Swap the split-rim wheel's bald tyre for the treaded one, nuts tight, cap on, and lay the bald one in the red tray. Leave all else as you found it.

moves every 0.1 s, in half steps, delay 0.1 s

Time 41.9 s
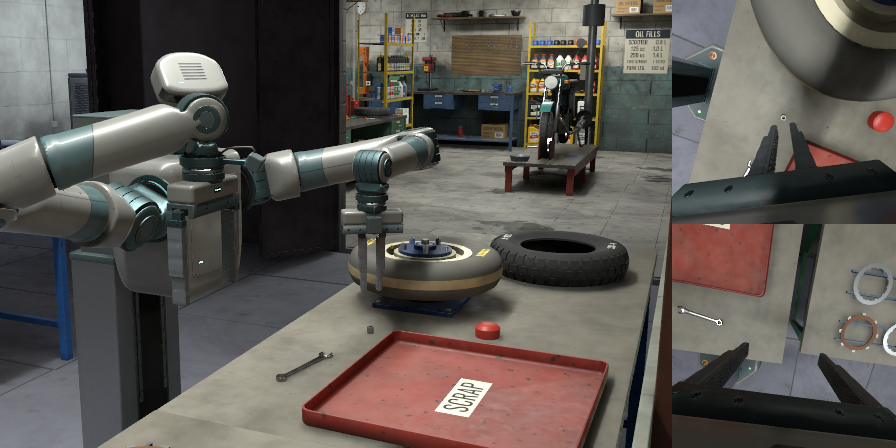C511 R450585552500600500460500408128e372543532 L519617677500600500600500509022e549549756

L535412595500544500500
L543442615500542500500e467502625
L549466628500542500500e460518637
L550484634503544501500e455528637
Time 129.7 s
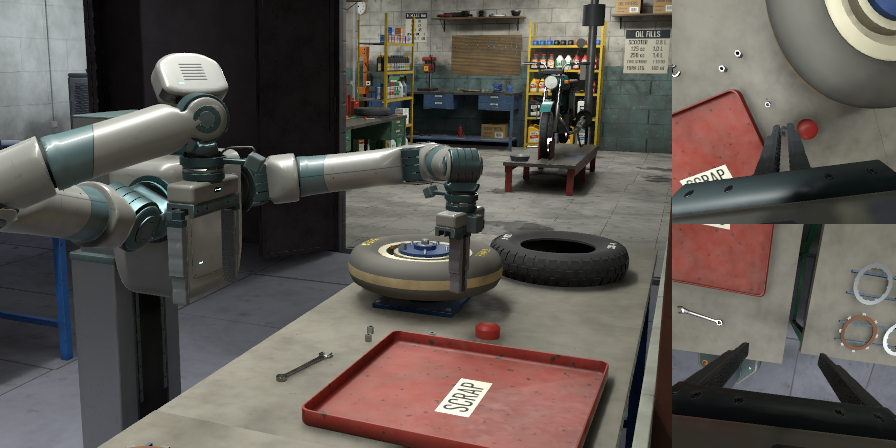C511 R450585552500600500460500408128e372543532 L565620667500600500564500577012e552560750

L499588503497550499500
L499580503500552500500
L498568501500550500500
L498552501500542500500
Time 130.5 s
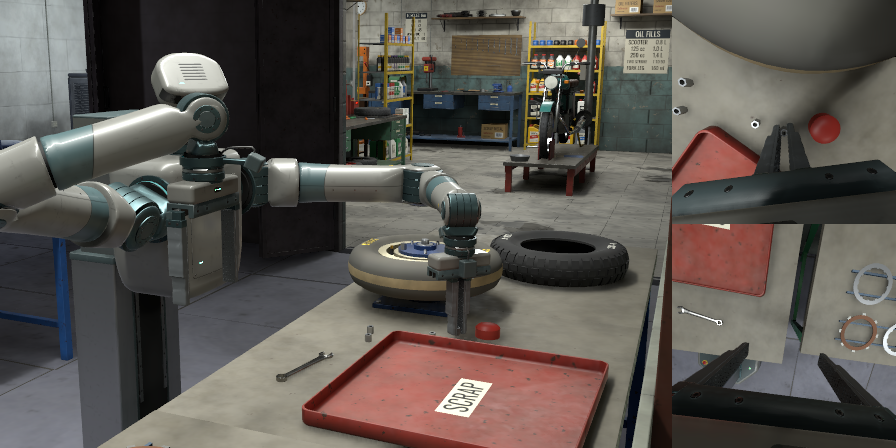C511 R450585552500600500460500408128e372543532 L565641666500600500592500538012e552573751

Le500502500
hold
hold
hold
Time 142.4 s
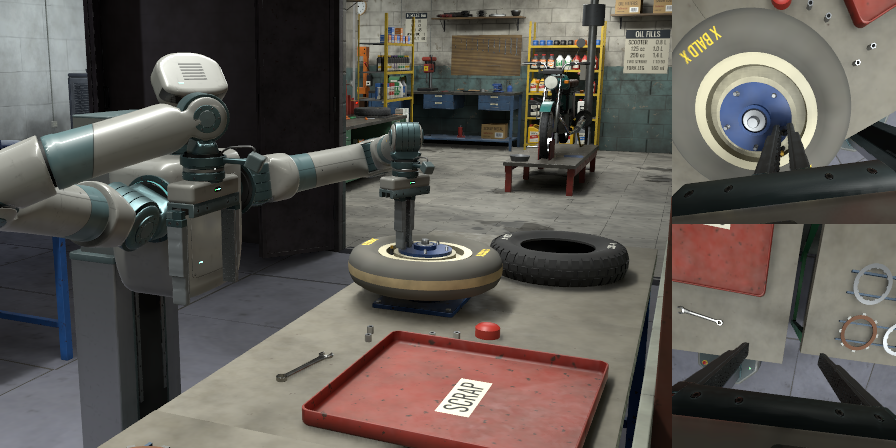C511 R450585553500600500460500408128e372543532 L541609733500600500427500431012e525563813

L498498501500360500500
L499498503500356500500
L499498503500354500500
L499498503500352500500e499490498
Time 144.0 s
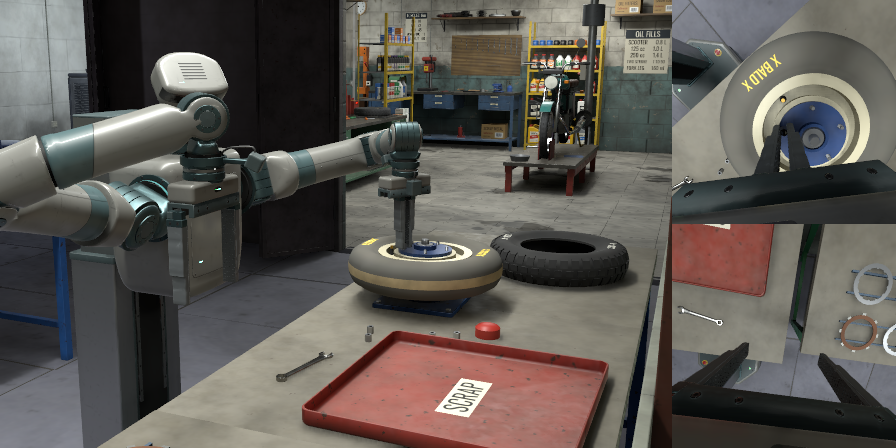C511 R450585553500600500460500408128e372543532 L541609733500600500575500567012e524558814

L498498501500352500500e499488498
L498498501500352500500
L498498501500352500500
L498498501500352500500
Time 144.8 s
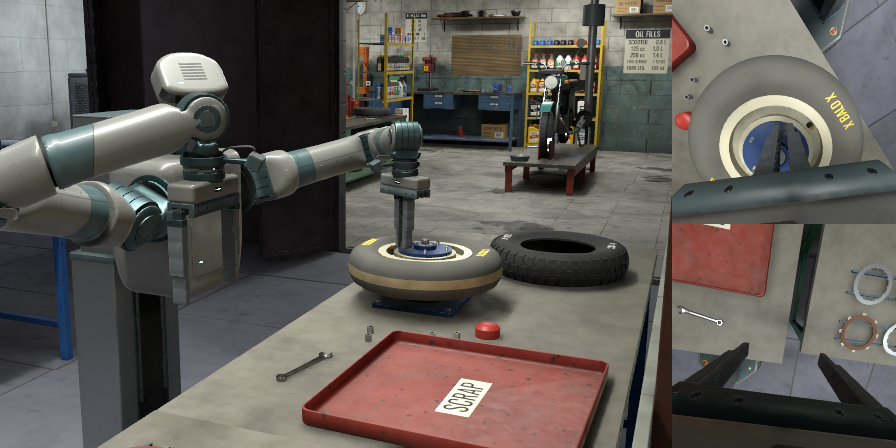C511 R450585553500600500460500408128e372543532 L541609733500600500430500572012e523556814

L498498501500440500500
hold
hold
hold
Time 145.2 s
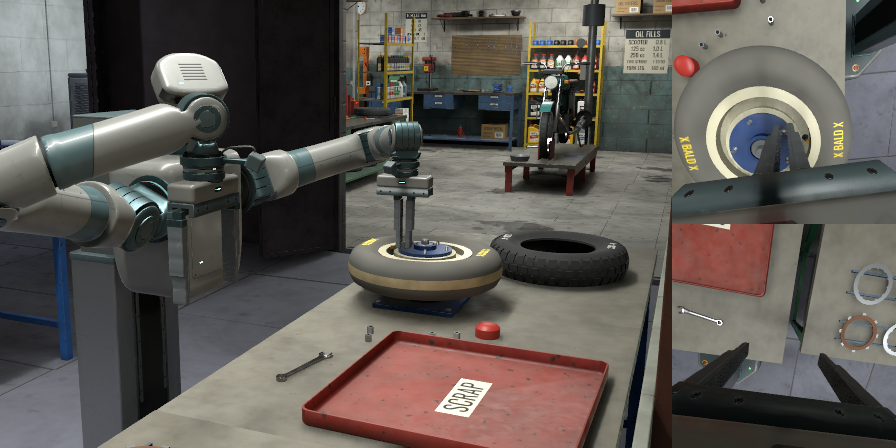C511 R450585553500600500460500408128e372543532 L541609733500600500406500535012e523555815

hold
L498498501500502500510
L498498501500510500500
L500498500500546500500
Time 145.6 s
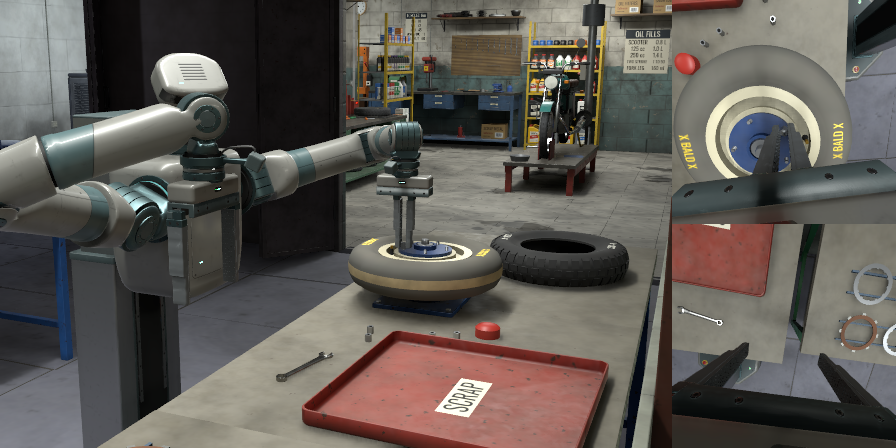C511 R450585553500600500460500408128e372543532 L541609733500600500406500534015e523555814

L501500502500588500500
L499500503500622500500e502504499
L499498503500638500500
L498498501500644500500
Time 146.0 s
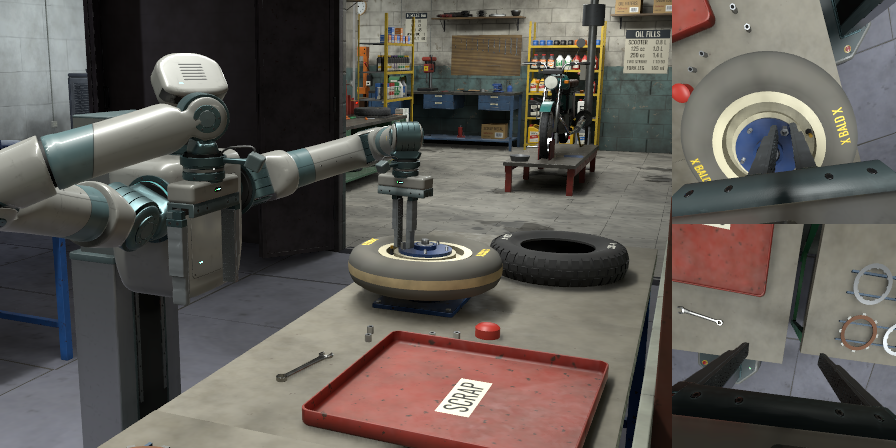C511 R450585553500600500460500408128e372543532 L541609733500600500419500558022e523556814

L498498501500646500500
L498500501500648500500e504508498
L498498501500648500500
L498498501500648500500
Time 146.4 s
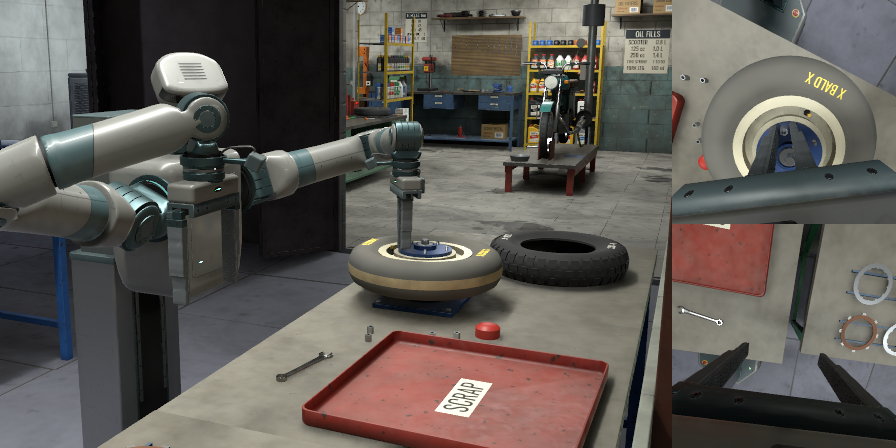C511 R450585553500600500460500408128e372543532 L541609733500600500483500599022e524557814

L498498501498646501500e500502500
L498498501498646501500
L498500501500646500500
L498498501500648500500
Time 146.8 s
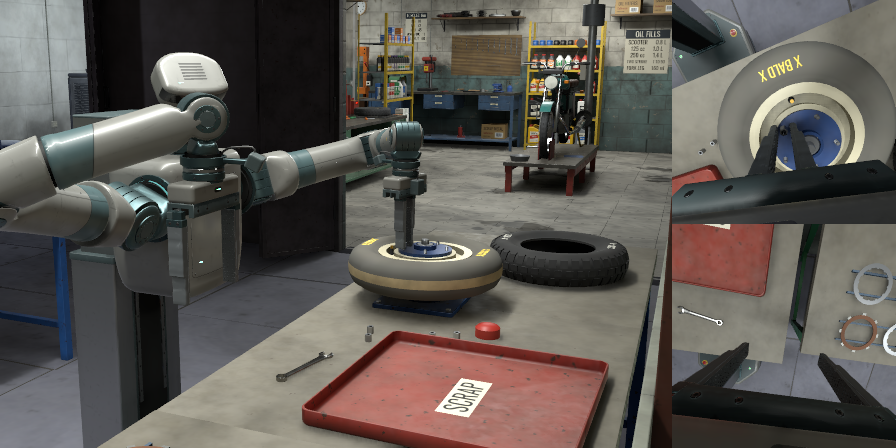C511 R450585553500600500460500408128e372543532 L541609733500600500567500574022e524558814

L498500501500648500500
L498498501500648500500e504508498
L498500501500646500500
L498498501500646500500
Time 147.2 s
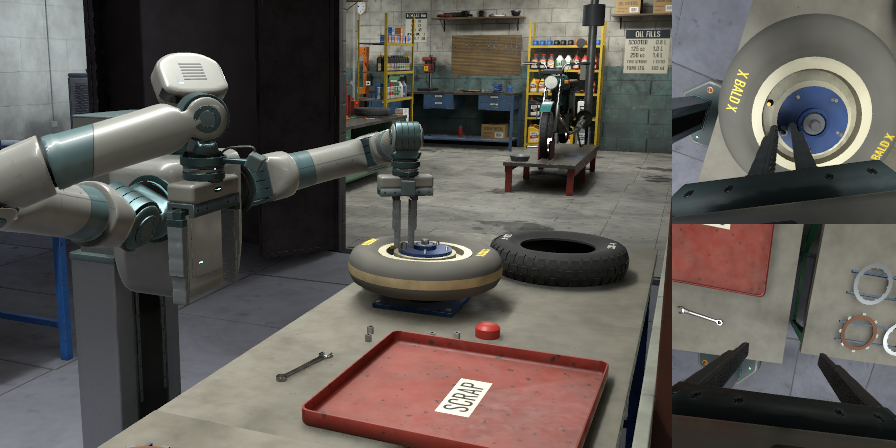C511 R450585553500600500460500408128e372543532 L541609733500600500600500504022e524559814

L498498501500646500500e502504499
L498498501500648500500
L498498501500648500500
L498498501500648500500
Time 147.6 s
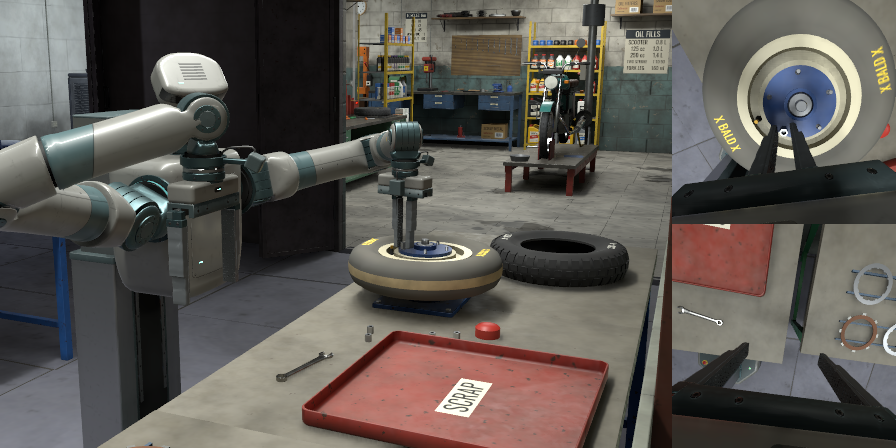C511 R450585553500600500460500408128e372543532 L541609733500600500572500431022e524560814

L499500503500648500500e503506496
L499500503500646500500
L499500503500646500500
L498498501500646500500
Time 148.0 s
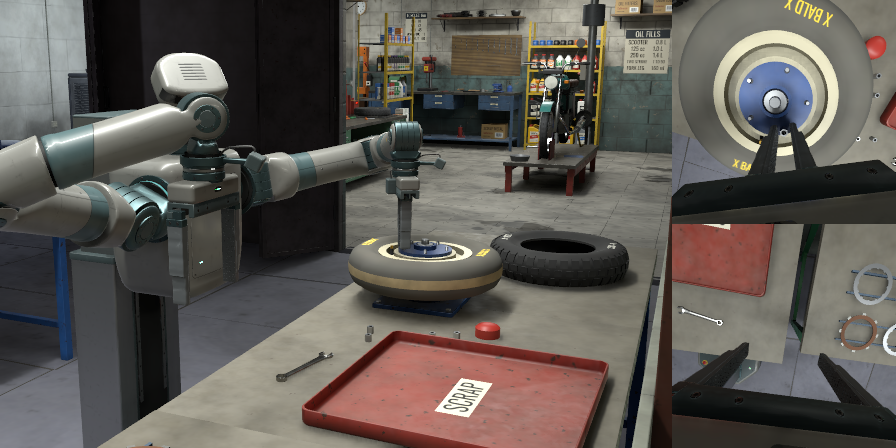C511 R450585553500600500460500408128e372543532 L541609733500600500500500400022e525562814

L498498501500640500500e503502496
L498498501500604500500
L498498501500562500478
L498498501500528500500
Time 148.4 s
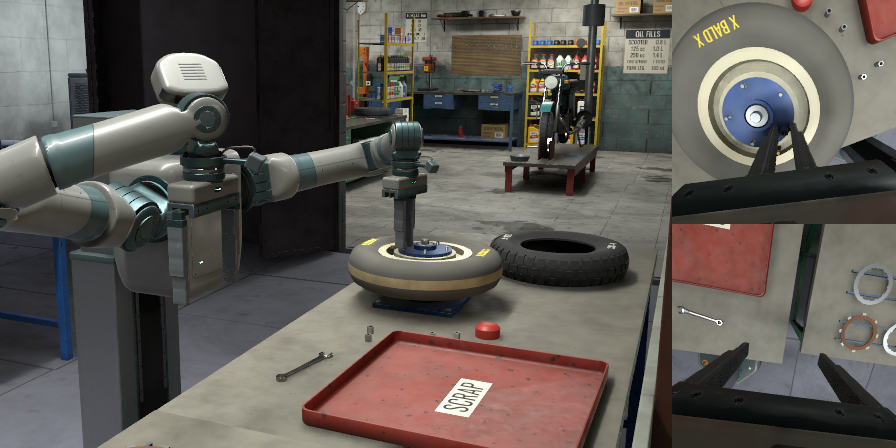C511 R450585553500600500460500408128e372543532 L541609733500600500438500422022e525562813

L498498501500504500500
L499498503500460500500
L499498503500414500500
L499498503500378500500
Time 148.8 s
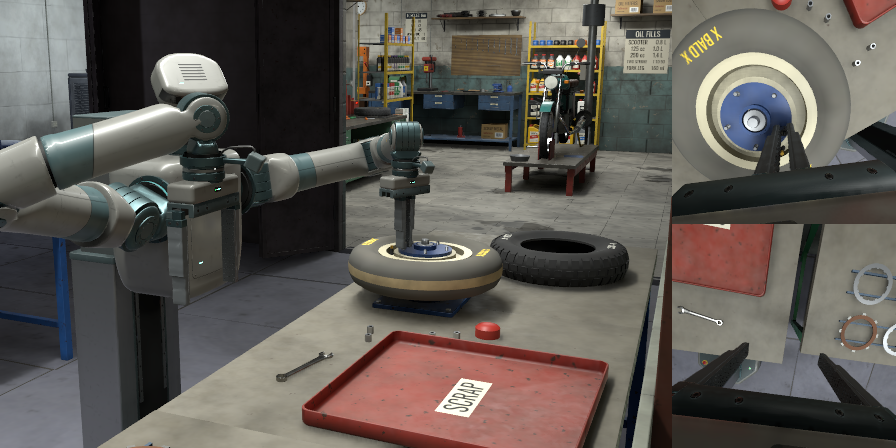C511 R450585553500600500460500408128e372543532 L541609733500600500427500431012e525562813

L498498501500360500500
L498498501500354500500e501492497
L498498501500352500500
L498498501500352500500
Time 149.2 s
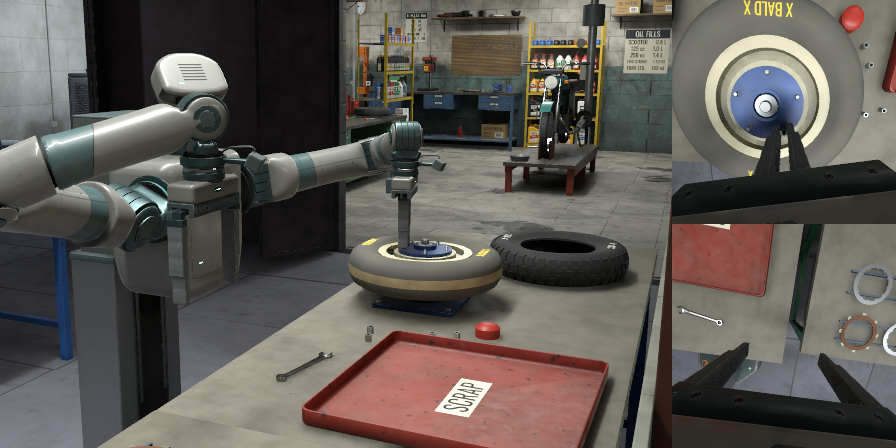C511 R450585553500600500460500408128e372543532 L541609733500600500489500401012e525562814

L498498501500352500500e499488498
L498498501500352500500
L498498501500352500500
L498498501500352500500
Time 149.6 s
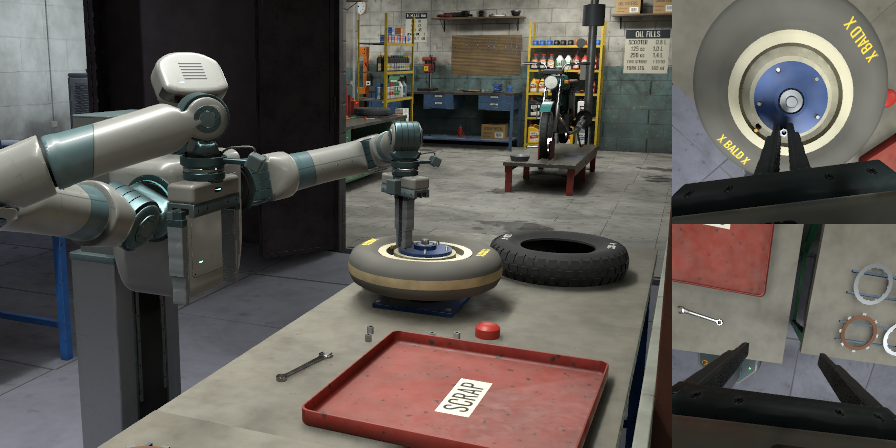C511 R450585553500600500460500408128e372543532 L541609733500600500564500423012e524560814

L498498501500352500500e500494500
L498498501500352500500
L498498501500352500500
L500498500500352500500e498488501
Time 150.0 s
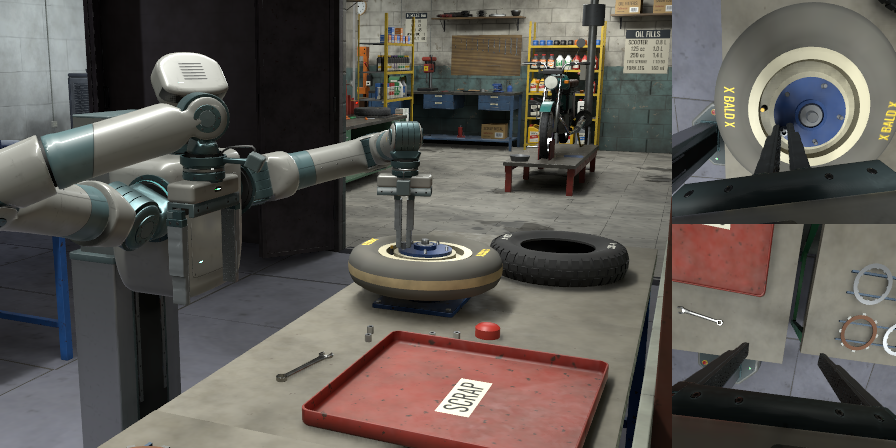C511 R450585553500600500460500408128e372543532 L541609733500600500600500493012e524560814

L500498500500352500500
L500498500500352500500
L500498500500352500500
L500498500500352500500
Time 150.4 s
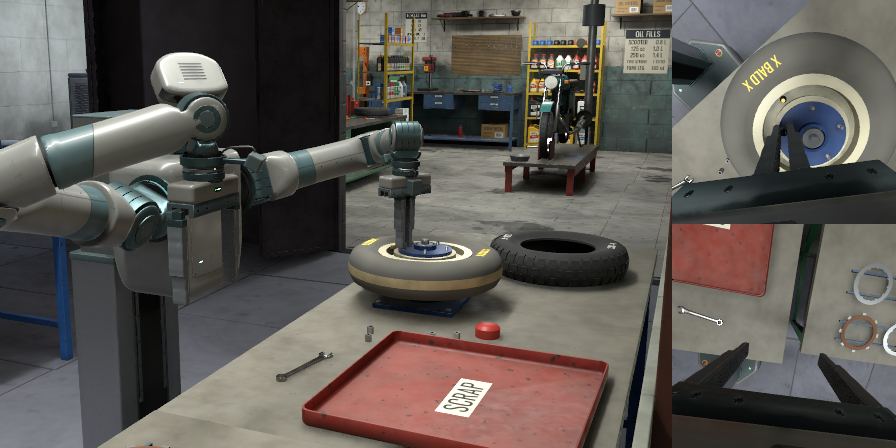C511 R450585553500600500460500408128e372543532 L541609733500600500574500567012e524558814

L500498500500352500500e498492501
L501498502502352499500
L501498502502352499500
L501498502502352499500e498488501
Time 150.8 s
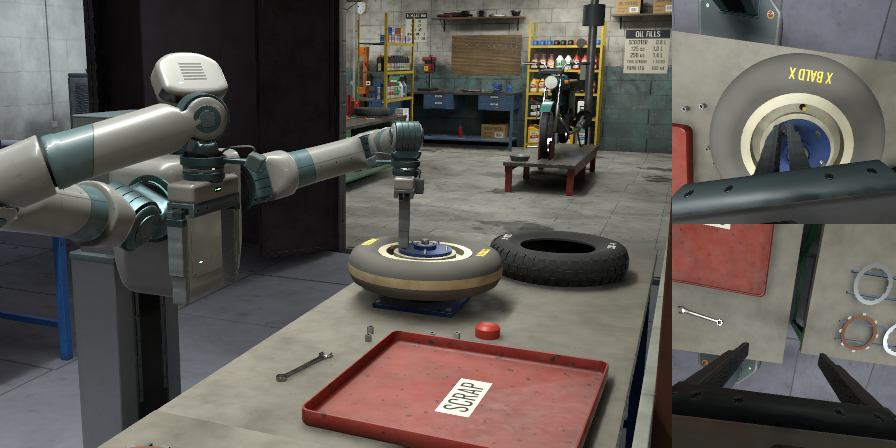C511 R450585553500600500460500408128e372543532 L541609733499600500513500599012e523557814

L501498502502352499500
L501498502502352499500
L501498502502360499500
L501498502500398500500
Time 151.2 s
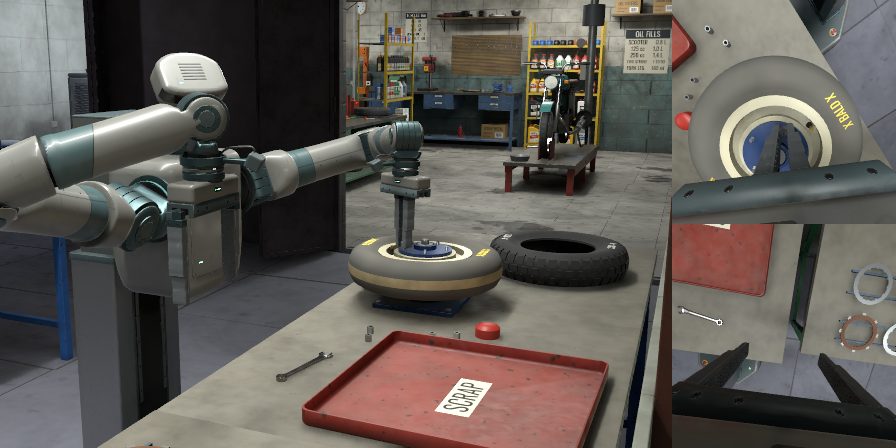C511 R450585553500600500460500408128e372543532 L541608733499600500430500572012e523556814

L501498502500440500500
hold
hold
hold
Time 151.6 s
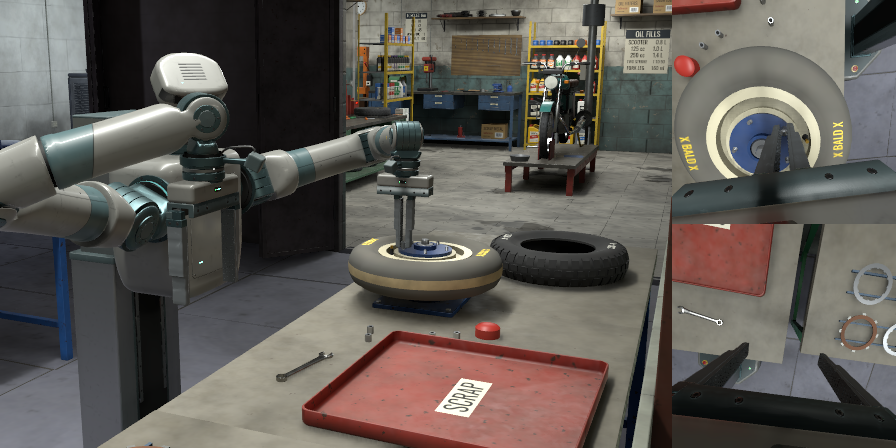C511 R450585553500600500460500408128e372543532 L541608733499600500406499534012e523556814

hold
L499498503500502500510
L499498503499510498500
L498500501500548500500
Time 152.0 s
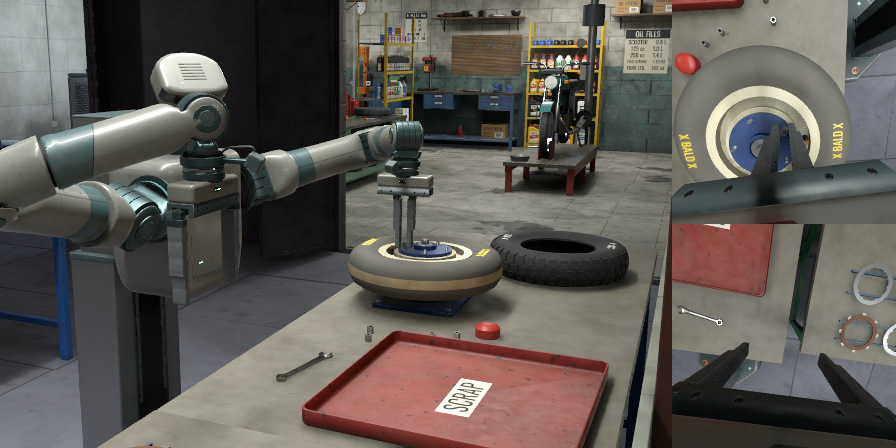C511 R450585553500600500460500408128e372543532 L541608733499600500406500533022e523556814

L498500501500590500500e503498496
L498500501500624500500
L498498501499638498500
L498498501499644498500
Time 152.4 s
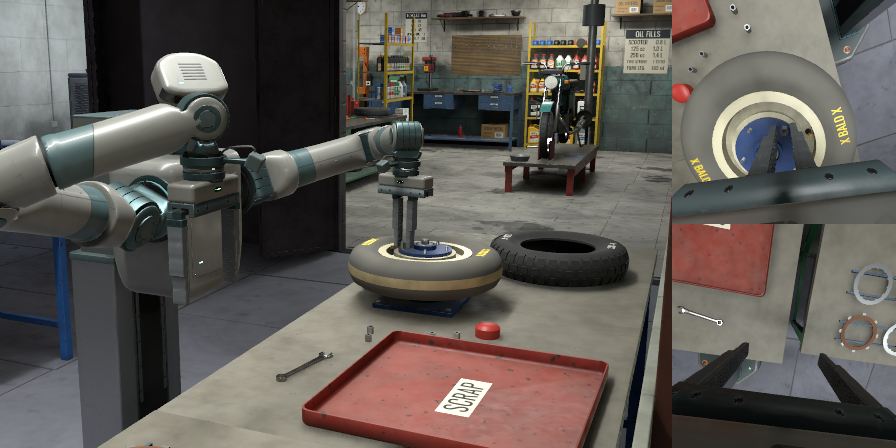C511 R450585553500600500460500408128e372543532 L541609733499600500424500565022e523556814

L498498501499646498500
L498500501500648500500e504504498
L498498501500648500500
L498498501500648500500
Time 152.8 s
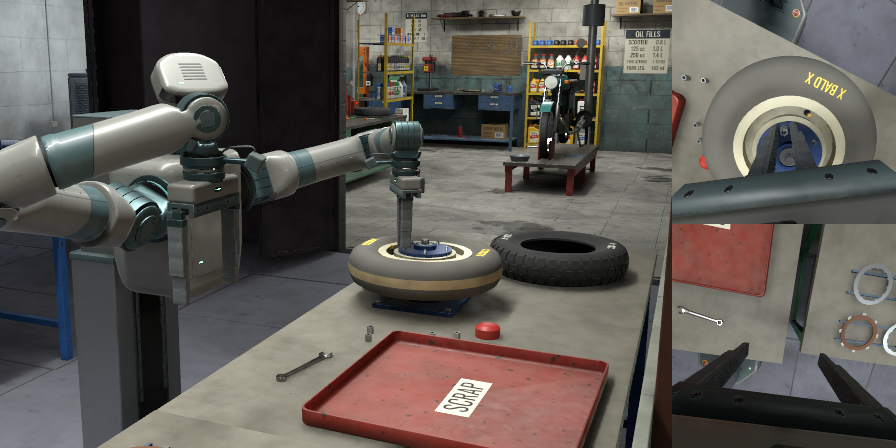C511 R450585553500600500460500408128e372543532 L541608733500600500493500600022e523557814

L498498501500646500500
L498498501500646500500
L498500501500646500500e504508498
L498500501500648500500
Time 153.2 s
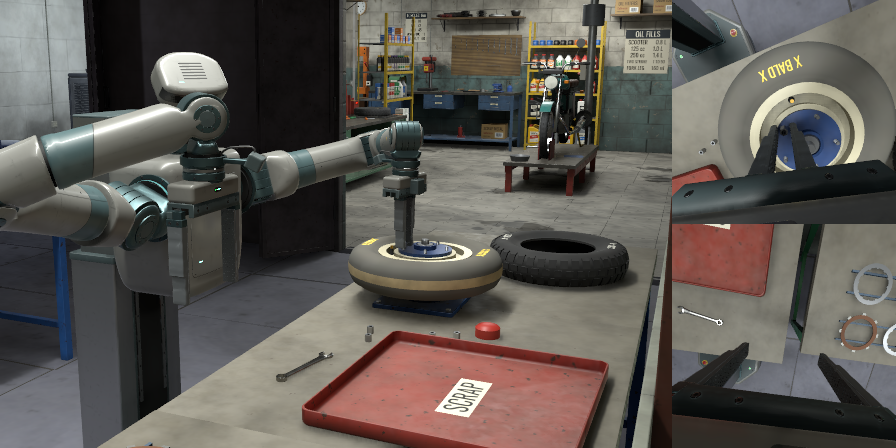C511 R450585553500600500460500408128e372543532 L541608733500600500567500574022e524558814

L498500501500648500500
L498498501500648500500e501504502
L498498501498646501500
L499498503498646501500
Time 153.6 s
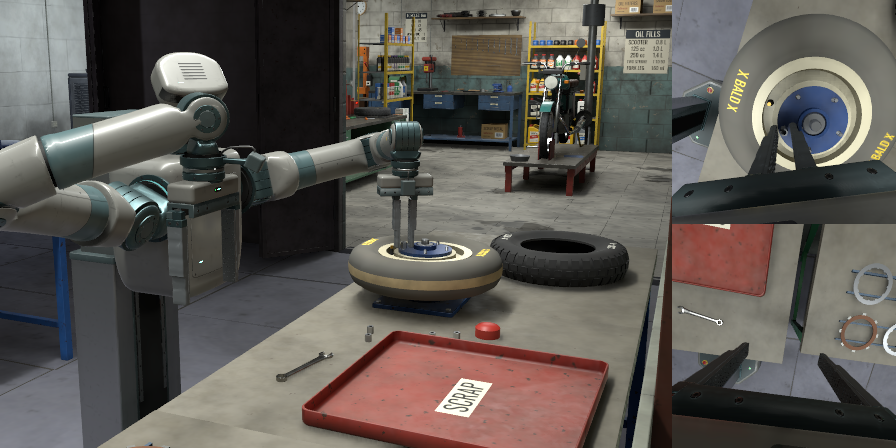C511 R450585553500600500460500408128e372543532 L541609733500600500599500514022e524559814

L499498503500646500500
L499498503500648500500e502504499
L498498501500648500500
L498498501500648500500
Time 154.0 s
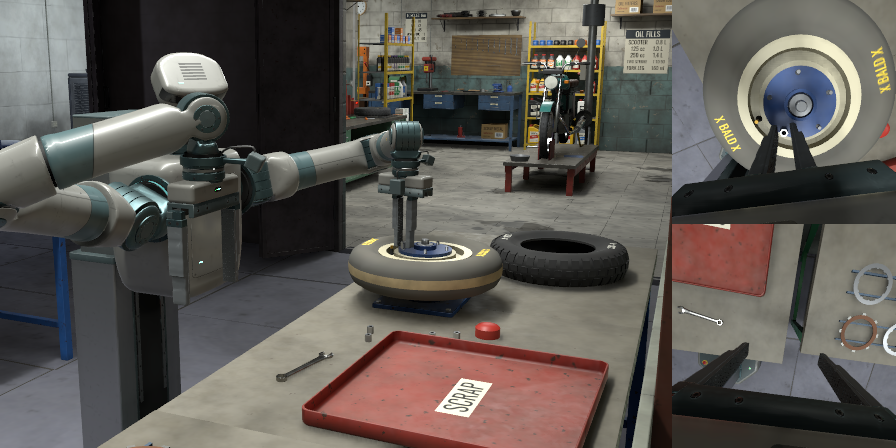C511 R450585553500600500460500408128e372543532 L541608733500600500572500431022e524561814

L498500501500646500500
L498500501500646500500
L498500501500646500500e504506495
L498498501500648500500
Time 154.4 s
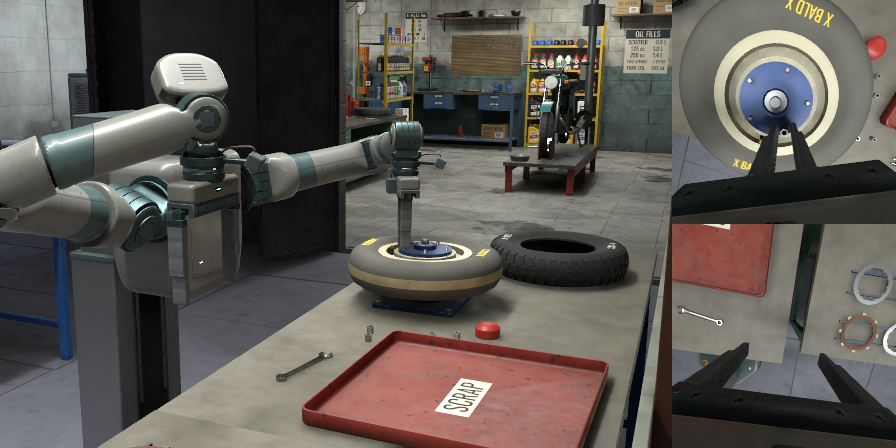C511 R450585553500600500460500408128e372543532 L541608733500600500501500400022e525562813

L498498501500640500500
L498498501500604500500
L498500501500562500478
hold
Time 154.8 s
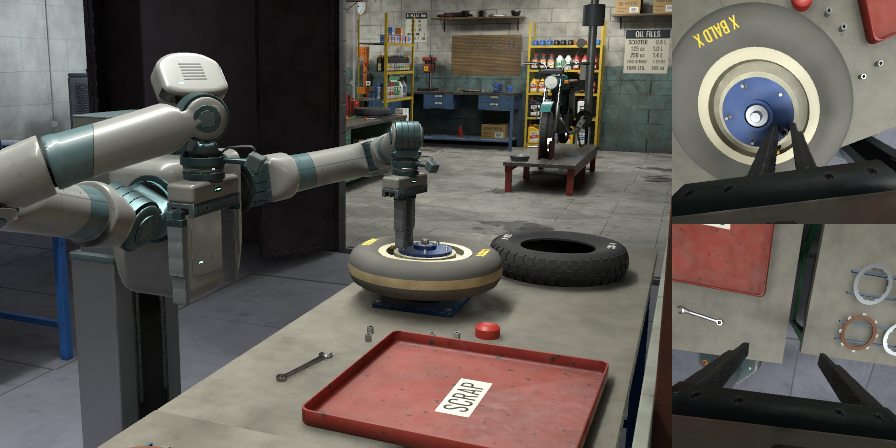C511 R450585553500600500460500408128e372543532 L541609733500600500433500426022e525563813

L499498503500504500500
L499498503500458500500e498492501
L499498503500412500500
L498498501499374498500
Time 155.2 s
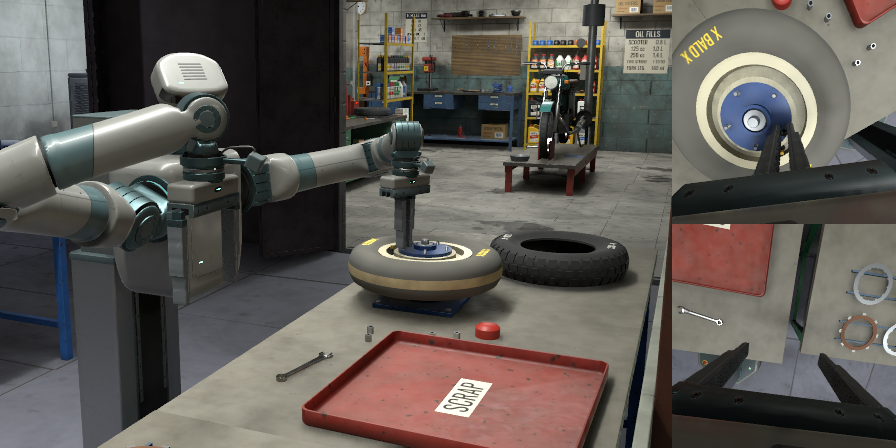C511 R450585553500600500460500408128e372543532 L541609733500600500425500434012e525563813

L498496501500358500500
L498496501500352500500e499488498
L498496501500350500500
L498496501500348500500
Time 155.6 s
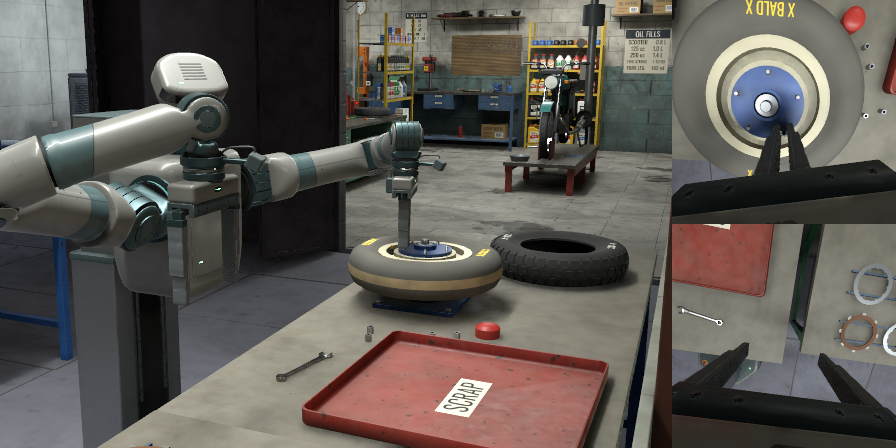C511 R450585553500600500460500408128e372543532 L541609733500600500480500402012e525562813

L498496501500348500500
L498496501500348500500
L498496501500348500500e499488498
L498496501500348500500
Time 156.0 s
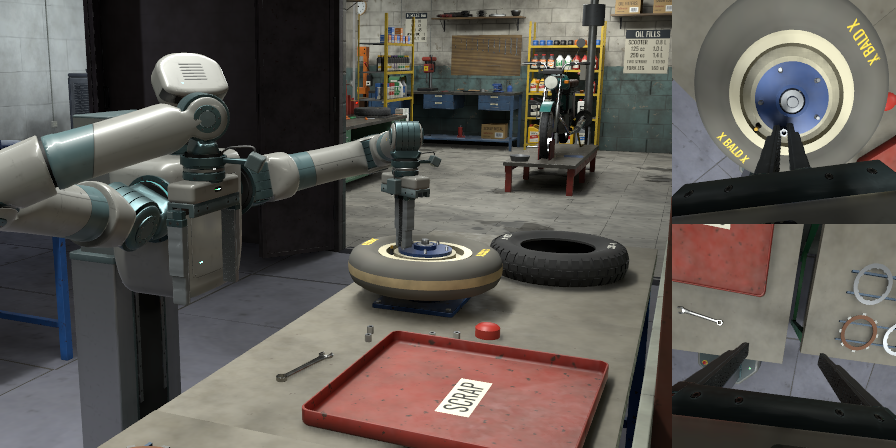C511 R450585553500600500460500408128e372543532 L541608733500600500566500425012e524561814

L498494501500348500500
L498494501500350500500
L498494501500350500500e499488498
L500494500500348500500
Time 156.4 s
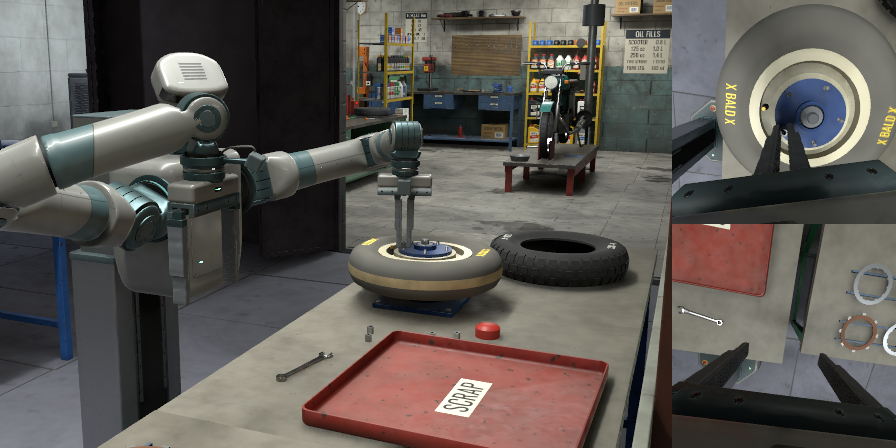C511 R450585553500600500460500408128e372543532 L541608733500600500600500498012e524559814

L500494500500348500500
L500494500500348500500
L500494500500348500500e501492497
L500494500500348500500
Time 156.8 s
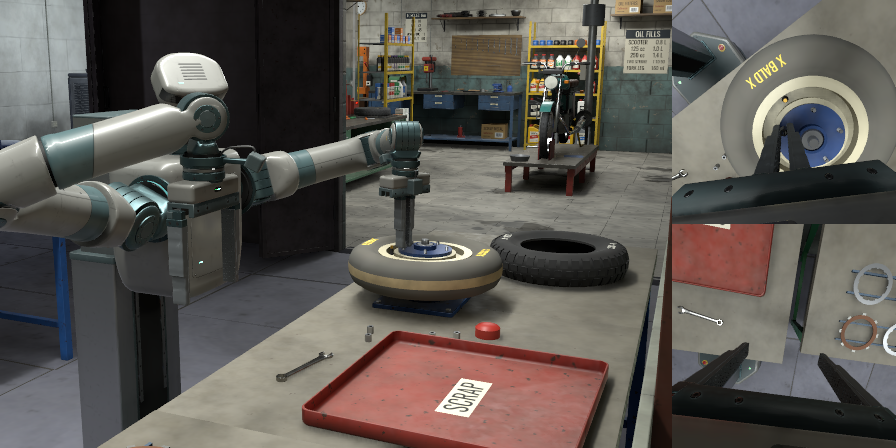C511 R450585553500600500460500408128e372543532 L541608733500600500569500572012e524558814

L500494500500356500500
L500494500500394500500
hold
hold
